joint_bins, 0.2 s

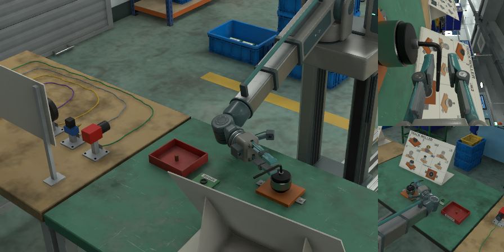R joints -5 77 135 136 96 -67 -15, 833 274 101, 32 95 0, 0 0 100, 20. Torso joints 627. Base. Camera 1977 998 1077, -63 -56 -53, -64 76 -4

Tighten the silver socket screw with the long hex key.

128 128 131 131 128 128 128 54 128 128 128 128
